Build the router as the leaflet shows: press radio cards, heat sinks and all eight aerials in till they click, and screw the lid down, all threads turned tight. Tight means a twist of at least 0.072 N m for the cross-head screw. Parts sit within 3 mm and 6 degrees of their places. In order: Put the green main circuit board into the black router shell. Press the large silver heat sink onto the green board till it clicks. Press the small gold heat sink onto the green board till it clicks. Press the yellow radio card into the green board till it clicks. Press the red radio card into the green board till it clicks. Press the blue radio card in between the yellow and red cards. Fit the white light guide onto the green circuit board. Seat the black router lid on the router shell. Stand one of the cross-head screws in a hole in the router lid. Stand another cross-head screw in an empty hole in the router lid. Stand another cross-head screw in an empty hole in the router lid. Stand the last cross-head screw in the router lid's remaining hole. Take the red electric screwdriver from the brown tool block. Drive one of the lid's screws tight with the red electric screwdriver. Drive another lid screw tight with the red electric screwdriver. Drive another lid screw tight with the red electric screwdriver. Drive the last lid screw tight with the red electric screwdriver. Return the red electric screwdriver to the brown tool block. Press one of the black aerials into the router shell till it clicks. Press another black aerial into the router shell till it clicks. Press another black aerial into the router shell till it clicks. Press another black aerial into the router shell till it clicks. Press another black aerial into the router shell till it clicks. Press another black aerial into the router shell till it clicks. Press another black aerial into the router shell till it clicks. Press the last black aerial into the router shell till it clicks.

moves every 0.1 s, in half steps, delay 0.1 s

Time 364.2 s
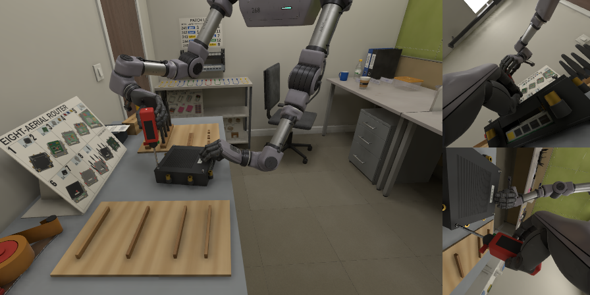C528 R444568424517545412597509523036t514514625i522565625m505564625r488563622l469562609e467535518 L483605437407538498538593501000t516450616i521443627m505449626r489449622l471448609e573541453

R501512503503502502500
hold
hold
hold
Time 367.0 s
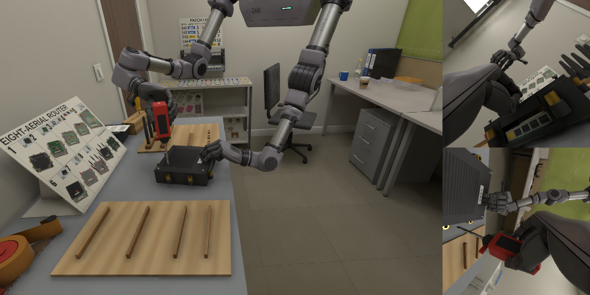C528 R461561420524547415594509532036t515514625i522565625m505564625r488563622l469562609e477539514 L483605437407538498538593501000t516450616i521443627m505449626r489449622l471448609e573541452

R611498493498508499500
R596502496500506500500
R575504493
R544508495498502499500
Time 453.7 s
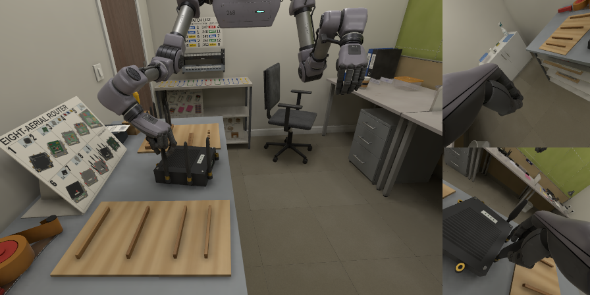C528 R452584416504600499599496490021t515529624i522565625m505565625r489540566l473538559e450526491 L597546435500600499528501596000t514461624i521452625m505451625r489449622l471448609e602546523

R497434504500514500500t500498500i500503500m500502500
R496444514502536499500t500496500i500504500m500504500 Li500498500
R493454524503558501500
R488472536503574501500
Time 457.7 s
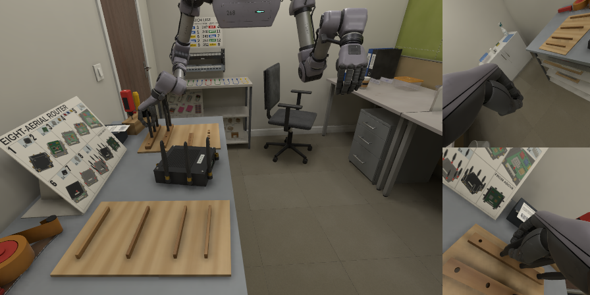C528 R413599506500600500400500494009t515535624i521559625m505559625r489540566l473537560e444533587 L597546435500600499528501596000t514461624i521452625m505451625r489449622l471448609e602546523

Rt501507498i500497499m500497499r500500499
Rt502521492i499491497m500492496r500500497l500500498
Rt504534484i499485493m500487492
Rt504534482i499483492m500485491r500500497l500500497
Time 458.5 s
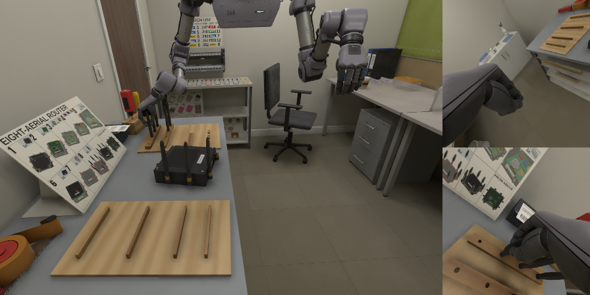C528 R413596506500600500400500494005t515538623i521557625m505557625r489540561l473537556e442532588 L597546435500600499528501596000t514461624i521452625m505451625r489449622l471448609e602546523

R500472500
R500484500t505532484r500501498l500501498
R500494500
hold
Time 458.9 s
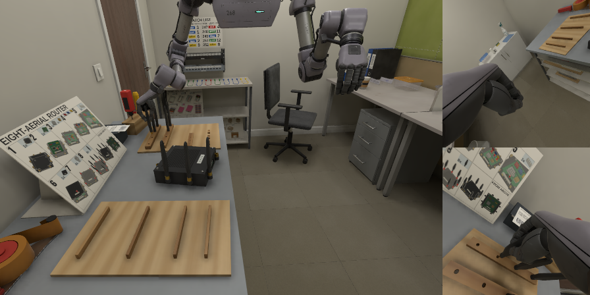C528 R413591506500600500400500494005t515538623i521557625m505557625r488540558l473538554e440531589 L597546435500600499528501596000t514461624i521452625m505451625r489449622l471448609e602546523

Rr500501499l500501498
R502500495
R509498475
R519496451500502500500r500501499l500501499 Li500498500
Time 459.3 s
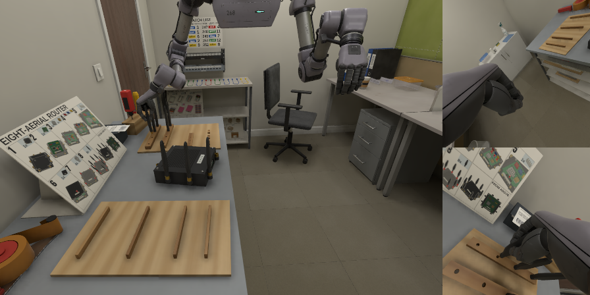C528 R413591505500600500400500494005t515538623i521557625m505557625r488542557l472539552e442533587 L597546435500600499528501596000t514461624i521452625m505451625r489449622l471448609e602546523

R530494418499504503500
R540492392499506503500
R545488380499510503500
R545482378499512503500
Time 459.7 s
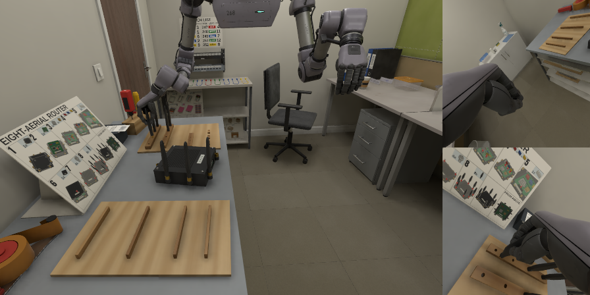C528 R420590485499600500400499498005t515538623i521557625m505557625r488542556l472540551e459547563 L597546435500600499528501596000t514461624i521452625m505451625r489449622l471448609e602546523

R545482378499512503500
R545484378500510504500
R548488374497508504500
R546492380497508504500
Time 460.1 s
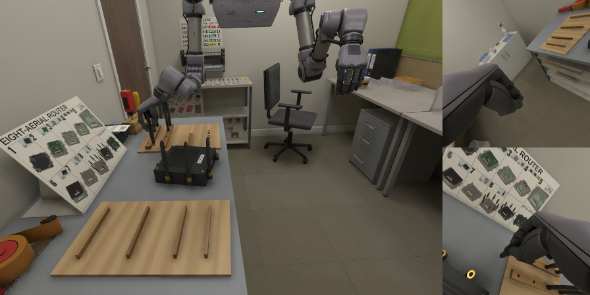C528 R430586458496600500400496507005t515538623i521557625m505557625r488542556l472540551e474549532 L597546435500600499528501596000t514461624i521452625m505451625r489449622l471448609e602546523

R541496391499506503500
R534500411498504501500
R521508446498504501500 Li500498500
R510512472
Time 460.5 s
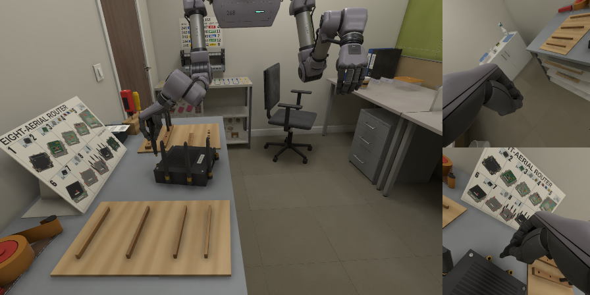C528 R439586436494600500401494511005t515538623i521557625m505557625r488542556l472540551e480543513 L597546435500600499528501596000t514461624i521452625m505451625r489449622l471448609e602546523

R502510492
hold
hold
hold
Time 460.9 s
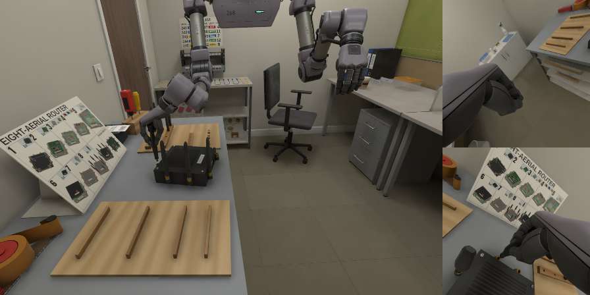C528 R439587434494600499401494512005t515538623i521557625m505557625r488542556l472540551e480543512 L597546435500600499528501596000t514461624i521452625m505451625r489449622l471448609e602546523

R500512500
R500526500
R500528500
R500522500
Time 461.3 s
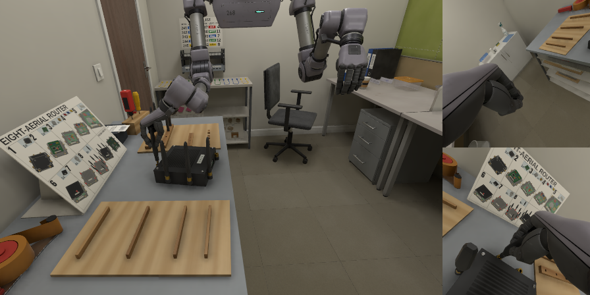C528 R439591434494600499401494512005t515538623i521557625m505557625r488542556l472540551e480543512 L597546435500600499528501596000t514461624i521452625m505451625r489449622l471448609e602546523

R501520502
R503518505 Li500498500
R505518509
R506522511t506532484i498481491r500501500
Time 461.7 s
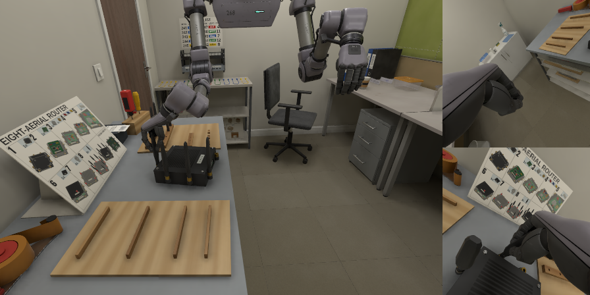C528 R439593433494600499401494512004t515538623i521557625m505557625r488542556l472540551e480543512 L596546435500600499528501596000t514461624i521452625m505451625r489449622l471448609e602546523

R506524511
Rt505533483i499482492
hold
hold
R503510505
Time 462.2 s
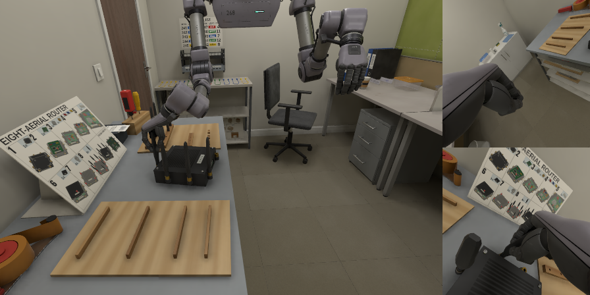C528 R439594434493600498401494512004t515538623i521557625m505557624r488543556l472540551e480543513 L596546435500600499528501596000t514461624i521452625m505451625r489449622l471448609e602546523

R500500500t503525488i499486494m500488494
R499498498t501509497i500495498m500496498
Rt500499500i500501500m500500499
Rm500501500
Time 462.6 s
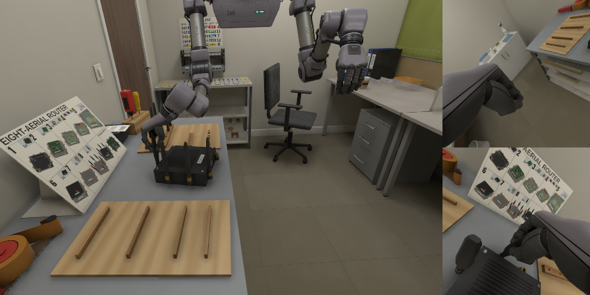C528 R439594434494600499401494512007t515537624i521559625m505558625r488543556l472540551e479543512 L597546435500600499528501596000t514461624i521452625m505451625r489449622l471448609e602546523

Li500498500
Rt500500499i500501500
Rt500498500i500503500m500502500
Rt500494500i501506500m500506500r500499503l500499502
Rt500493501m500507500r500498506l501498505
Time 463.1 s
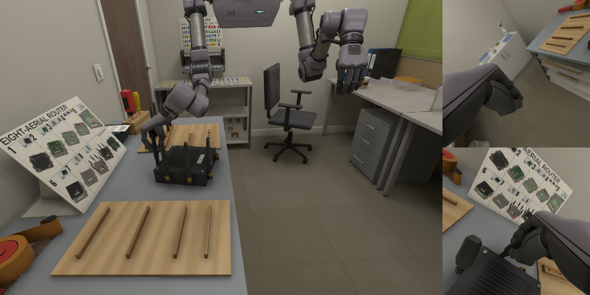C528 R439593433494600499401494512013t515534624i522562625m505561625r488543557l472540551e479543512 L597546435500600499528501596000t514461624i521452625m505451625r489449622l471448609e602546523

Rt500495501i500503500m500504500r500497507l501498506
R500498500r500498506l500499505
R500480500m500499500r500499504l500500504
R500460500
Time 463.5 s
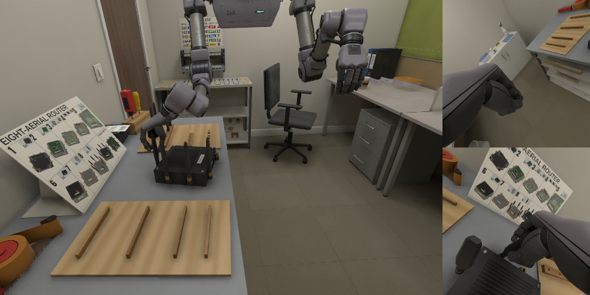C528 R439592434494600499401494512022t515528625i522565625m505565625r489540564l473538558e479543512 L597546435500600499528501596000t514461624i521452625m505451625r489449622l471448609e602546523

R500448500
R500444500r500500501
R500440500
R500438500
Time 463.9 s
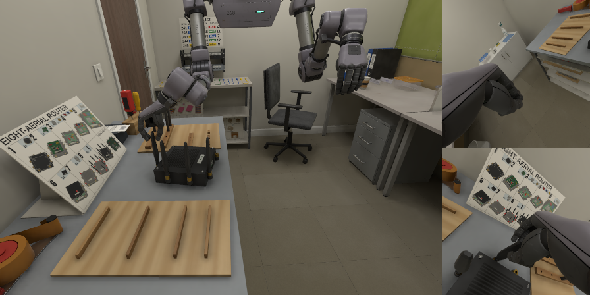C528 R439579434494600499401494512022t515528625i522565626m505565625r489540566l473538559e480543511 L597546435500600499528501596000t514461624i521452625m505451625r489449622l471448609e602546523

R500432500 Li500498500
R500428500
R499440498
R500458500
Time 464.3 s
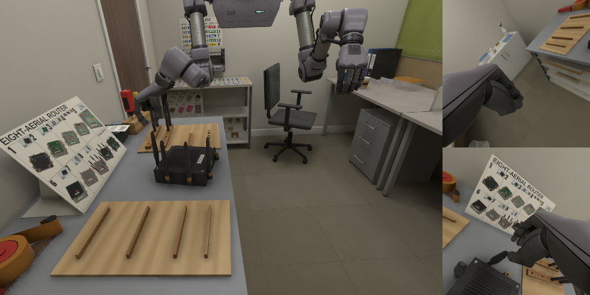C528 R439565434494600499401494512022t515528625i522565625m505565625r489540566l473538559e480541508 L597546435500600499528501596000t514461624i521452625m505451625r489449622l471448609e602546523

R500478500
hold
hold
hold
B497500501
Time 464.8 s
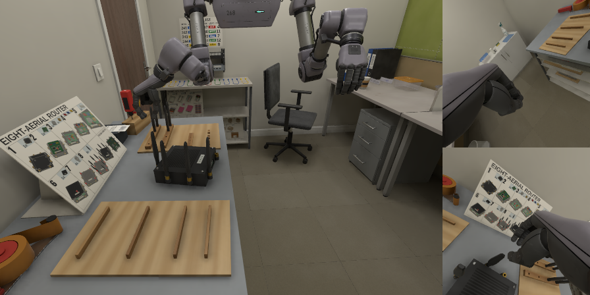C528 R439562434494600499401494512022t515528625i522565625m505565625r489540566l473538559e480541507 L597546435500600499528501596000t514461624i521452625m505451625r489449622l471448609e602546523

B487497506
B474494513
B460491520
B450489525
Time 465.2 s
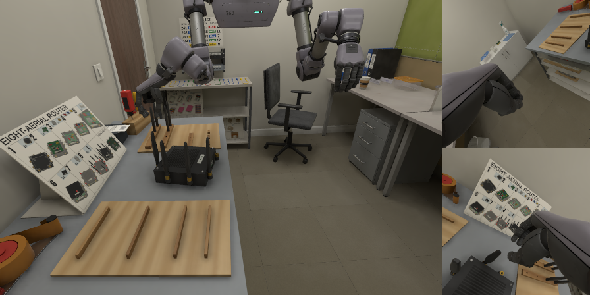C528 R442562440494600499401494508022t515528625i522565625m505565625r489540566l473538559e480541516 L599546448500600499524501597000t514461624i521452625m505451625r489449622l471448609e601546536

B445487527
R500500500 B442486529
B444487528
Li500498500 B449488526
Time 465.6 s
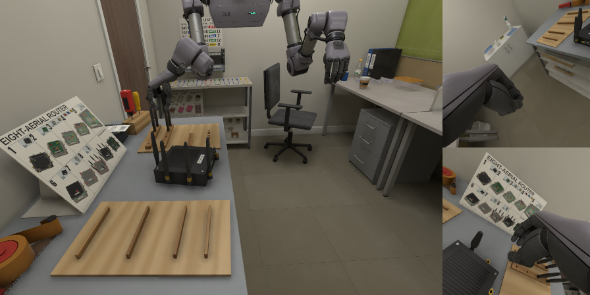C528 R446562459494600499400494500022t515528625i522565625m505565625r489540566l473538559e478541537 L602546480500600499516501599000t514461624i521452625m505451625r489449622l471448609e597546568

B457490522
B468492517
B481495510
hold
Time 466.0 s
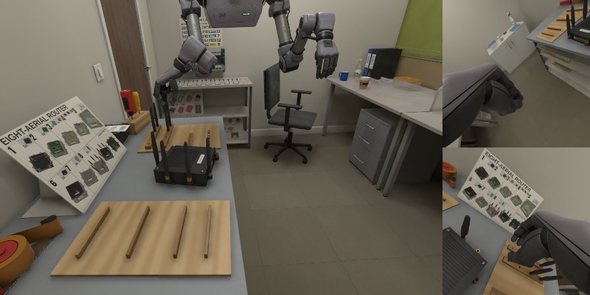C528 R448562470494600498400494494022t515528625i522565626m505565625r489540566l473538559e476541549 L602547499500600499510501599000t514461624i521452625m505451625r489449622l471448609e593546586

hold
hold
hold
hold
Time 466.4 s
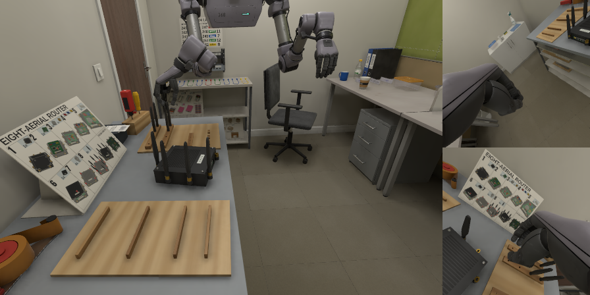C528 R448562469494600498400494494022t515528625i522565626m505565625r489540566l473538559e476541549 L603546498500600499510501599000t514461624i521452625m505451625r489449622l471448609e593546586

hold
R494504519m500501501
R485512543t500499500i500501500m500502501
R475520571501500497500t500495500i500505500m500505500
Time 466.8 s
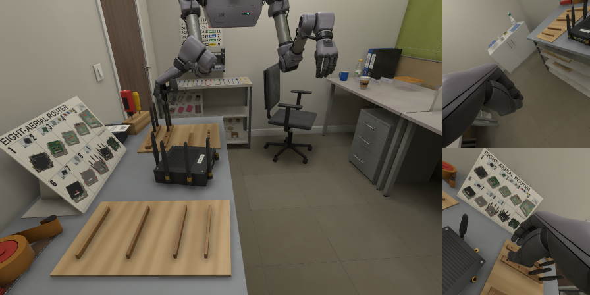C528 R446563474494600498400494494022t515528625i522565625m505566626r489540566l473538559e475543553 L603546498500600499510501599000t514461624i521452625m505451625r489449622l471448609e593546586

R469524590
R465526604501500497500
R464528607501500497500
R462530609503500495500
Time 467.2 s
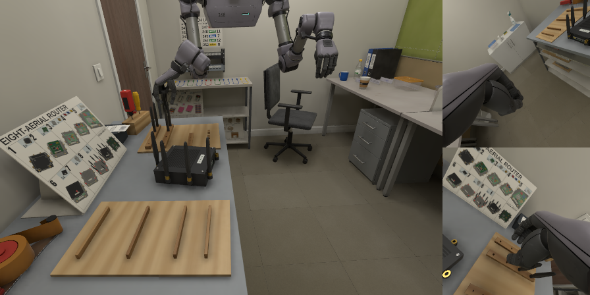C528 R439569495497600498400497494031t514524625i523570626m505570625r489540566l473538559e468549574 L603546499500600499510501599000t514461624i521452625m505451625r489449622l471448609e593546586

R461528610
R463524599501500497500
R469524590501500497500
R476518567
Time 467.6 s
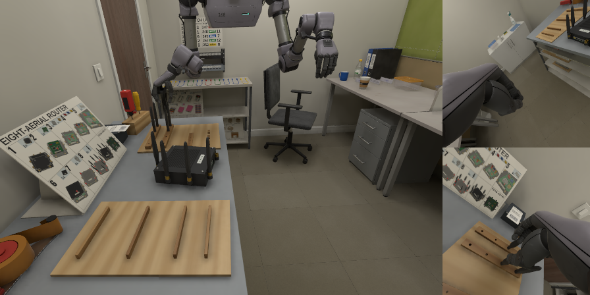C528 R431575518500600499400500494031t514524625i523570626m505570625r489540566l473538559e457549599 L603546499500600499510501599000t514461624i521452625m505451625r489449622l471448609e593546586

R485512543502502499500
R492506521
Li500498500
hold
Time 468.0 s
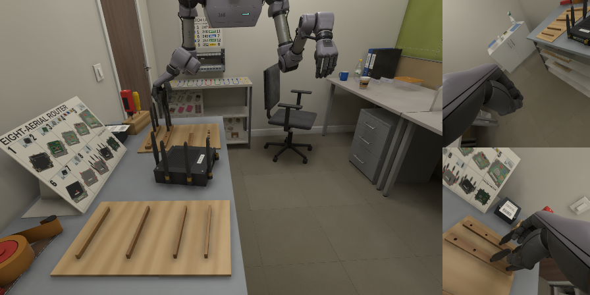C528 R429576524500600500400500495031t514524625i523570626m505570625r489540566l473538559e454547605 L603546499500600499510501599000t514461624i521452625m505451625r489449622l471448609e593546586

hold
hold
R500516500
R502536499t501502500i500498500m500499500
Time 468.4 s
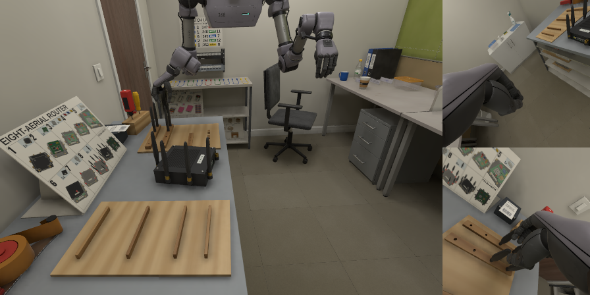C528 R429577524500600500400500495031t514524625i523570626m505570625r489540566l473538559e454547605 L603546499500600499510501599000t514461624i521452625m505451625r489449622l471448609e593546586

R503554501m500498500
R500562500t500503500i500498500
R498566501
R500562500t500508498i500496499m500497499r500500499l500500499
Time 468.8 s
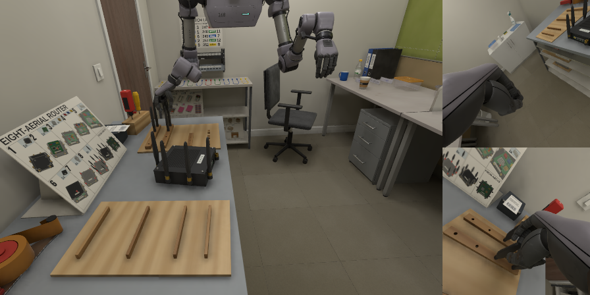C528 R429591524500600500400500495027t515526625i522568626m505568625r489540566l473538559e455547607 L603546499500600499510501599000t514461624i521452625m505451625r489449622l471448609e593546586

R501550502t500502500i500497500m500497500r500500501l500500501
R500532500t501506498i500496499m500497499r500500499l500499500
R500516500t500498501i500500501m500500501r500500501l500500501
Rt500502500i500497500m500498500
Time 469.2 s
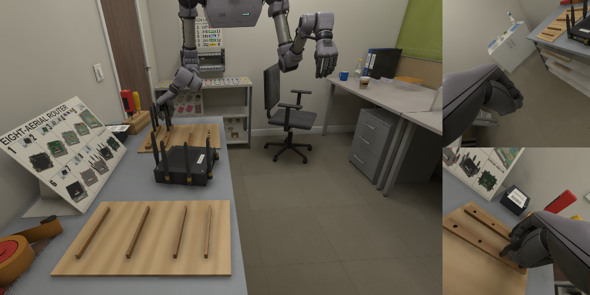C528 R429599524500600500400500495018t515531623i522564625m505565625r489540566l473537559e455547607 L603546499500600499510501599000t514461624i521452625m505451625r489449622l471448609e593546586

Rt500501501i500496500m500496501
Rt500503500i499494500m500495500
Rt500503500i500495500m500495500
Rt500504500i500495500m500495500
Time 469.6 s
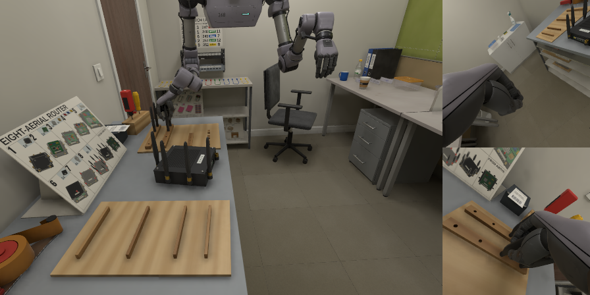C528 R429599524500600500400500495012t515533624i522559626m505561625r489540567l473538560e455547608 L603546499500600499510501599000t514461624i521452625m505451625r489449622l471448609e593546586

Ri499494500m500495500
Rt500501500m500495500
Rt500506498i500496498m500497498r500500499
Rt502521492i499491495m500492495r500500497l500500498
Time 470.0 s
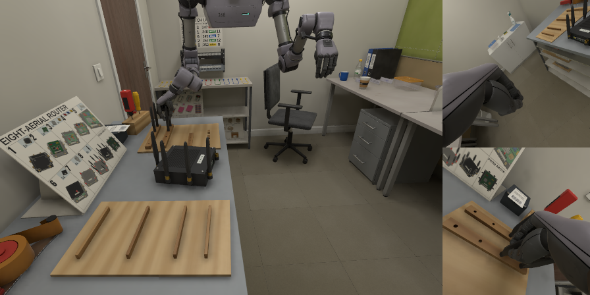C528 R429598524500600500400500495008t515533625i521555626m505556626r489540566l473538560e455547608 L603546499500600499510501599000t514461624i521452625m505451625r489449622l471448609e593546586

Rt504534484i499486493m500487492
R500498500t505535483i499483493m500485492r500500497l500500497
R500484500i499482492r500500497
R500470500t505532484r500500497l500500498
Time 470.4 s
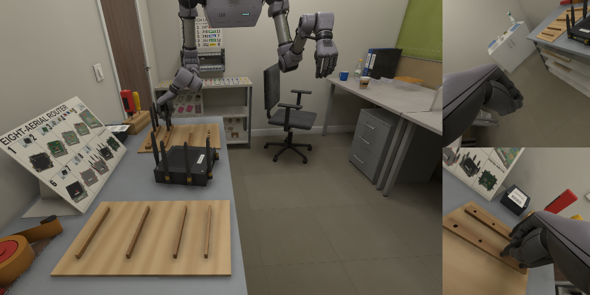C528 R429597524500600500400500495005t515537624i521556625m505556625r489540563l473538557e455547608 L603546499500600499510501599000t514461624i521452625m505451625r489449622l471448609e593546586

R500466500r500500497l500500498
R500470500r500500497l500500498
R499484498
R499494498r500501497l500501498
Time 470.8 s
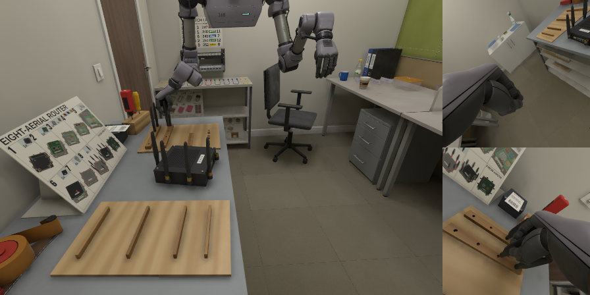C528 R429591524500600500400500495005t515537623i521556625m505556625r489540559l473538555e455547608 L603546499500600499510501599000t514461624i521452625m505451625r489449622l471448609e593546586

Li500498500
hold
R503498497500498500500r500501499l500501498
R516494484500484500500
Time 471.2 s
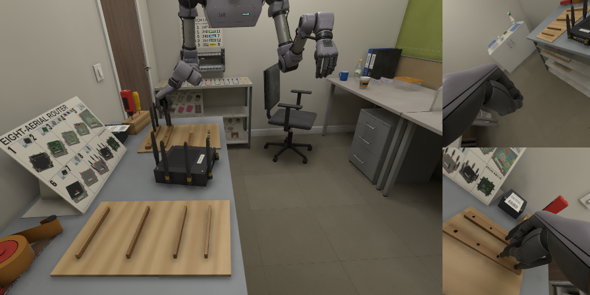C528 R430591524500600500400500494005t515537623i521556625m505556625r488541557l473539553e455547607 L603546499500600499510501599000t514461624i521452625m505451625r489449622l471448609e593546586

R534490468500466500500
R550488454500444500500
R560486446500424500500
R566484438498412501500
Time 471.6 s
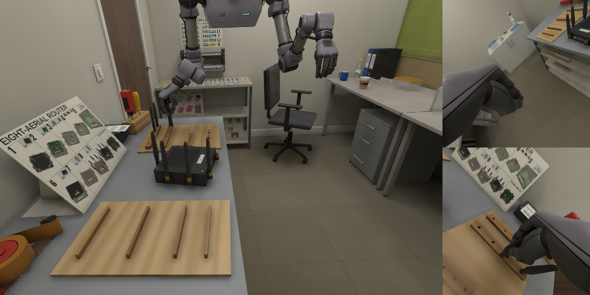C528 R440588514500600501411500454005t515537623i521556625m505556625r488542556l472540552e464547607 L603546499500600499510501599000t514461624i521452625m505451625r489449622l471448609e593546586

R567482434497410499500
R570480426497408499500
R576478418497406499500
R581478412497406499500
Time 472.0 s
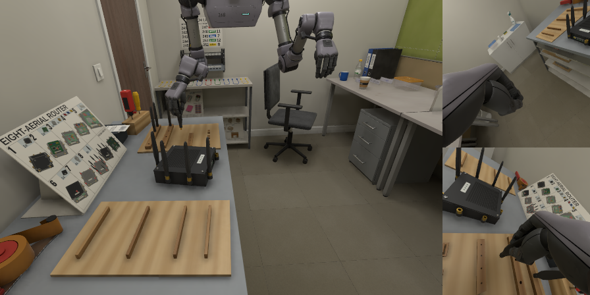C528 R455584498499600500461499408005t515537623i521556625m505556625r488542556l472540552e468548601 L603546499500600499510501599000t514461624i521452625m505451625r489449622l471448609e593546586

R581478406497408499500
R582482403499408496500
R583484401499406496500
R579488402499406496500
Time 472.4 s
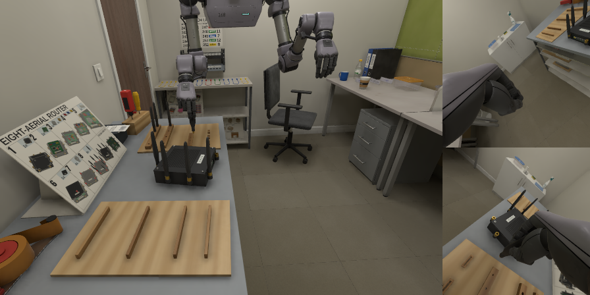C528 R474580477500600499530499405005t515537623i521556625m505556625r488542556l472540552e467550578 L603546499500600499510501599000t514461624i521452625m505451625r489449622l471448609e592546586

R575496408499408496500
R570506414499406496500
R563512422499408498500
R548518442499418498500
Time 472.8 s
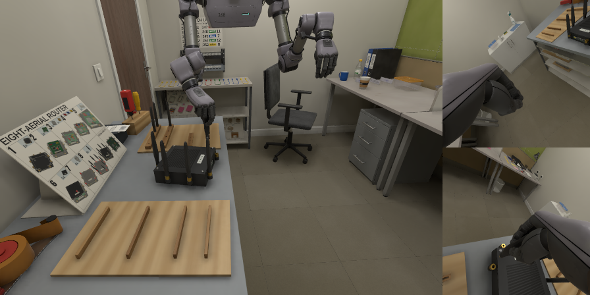C528 R489582458501600499585499447005t515537623i521556625m505556625r488542556l472540552e466542549 L603546499500600499510501599000t514461624i521452625m505451625r489449622l471448609e592546586

R535524459501430496500
R518524477501452497500
R508518491499474498500
R502512499499490498500
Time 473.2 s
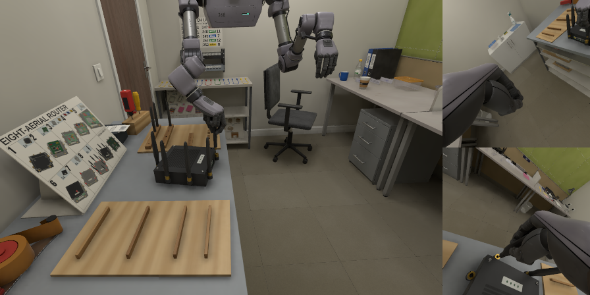C528 R494586452503600500599497483005t515537623i521556625m505556625r488542556l472540552e468532533 L603546498500600499510501599000t514461624i521452625m505451625r489449622l471448609e593546586

hold
hold
hold
R503514501
